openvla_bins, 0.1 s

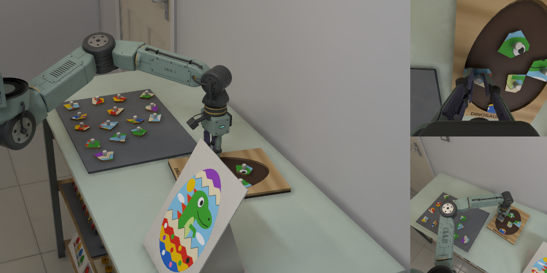R 26 61 1817, -2 88 47, 44 43 -79, 20. Base. Camera 1766, 2 -88 -47

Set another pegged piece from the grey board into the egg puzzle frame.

128 121 124 128 128 128 43 128 128 128
